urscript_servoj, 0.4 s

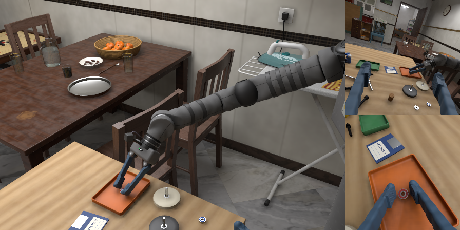R joints 60 12 -65 51 -117 46 -37, 767 12 824, 48 56 -67, 76 -65 0, 28. L joints -18 34 39 120 -92 66 -61, 466 396 1054, 81 -59 -7, -58 -81 13, 124. Camera 507 769 1583, 10 -85 -52, -99 -11 -1
servoj([1.0398, 0.2154, -1.1335, 0.8977, -2.0507, 0.7949, -0.6382]) # right
rq_move(198) # right
servoj([-0.3091, 0.5897, 0.6863, 2.1030, -1.6116, 1.1512, -1.0624]) # left
rq_move(0) # left

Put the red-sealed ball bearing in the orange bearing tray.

servoj([1.0653, 0.2622, -1.1478, 0.9917, -2.0869, 0.8360, -0.5660]) # right
rq_move(155) # right
